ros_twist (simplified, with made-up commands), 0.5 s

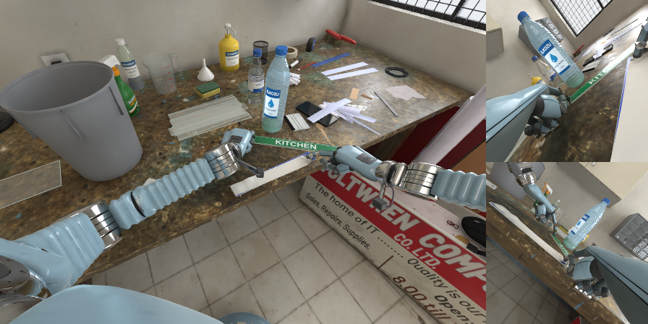R 583 -114 914, 11 13 -98, 64 75 18, 0, tips 35 119 86, 32 167 127, 6 62 69, -9 58 63, -21 58 57. L 583 165 914, 16 2 -99, -98 -7 -16, 0, tips 34 -119 86, 32 -167 127, 6 -62 69, -10 -58 63, -22 -58 57. Head 17 49. Camera 101 23 1436, 63 19 -75, 29 -96 0

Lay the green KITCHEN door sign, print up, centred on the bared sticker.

right_twist: {linear: {x: 0.000, y: 0.000, z: 0.000}, angular: {x: 0.00, y: 0.00, z: 0.00}}
right_gripper: {position: 0.000}
right_thumb: {thumb_x: 0.000, thumb_y: 0.000, thumb_z: 0.000}
right_index: {index_x: 0.000, index_y: 0.000, index_z: 0.000}
right_middle: {middle_x: 0.000, middle_y: 0.000, middle_z: 0.000}
right_ring: {ring_x: 0.000, ring_y: 0.000, ring_z: 0.000}
right_little: {little_x: 0.000, little_y: 0.000, little_z: 0.000}
left_twist: {linear: {x: 0.002, y: -0.017, z: 0.000}, angular: {x: 0.00, y: 0.00, z: 0.00}}
left_gripper: {position: 0.000}
left_thumb: {thumb_x: 0.000, thumb_y: 0.000, thumb_z: 0.000}
left_index: {index_x: 0.001, index_y: -0.002, index_z: -0.002}
left_middle: {middle_x: 0.000, middle_y: 0.000, middle_z: 0.000}
left_ring: {ring_x: 0.000, ring_y: 0.000, ring_z: 0.000}
left_little: {little_x: 0.000, little_y: 0.000, little_z: 0.000}
head: {pan: 0.00, tilt: 0.00}
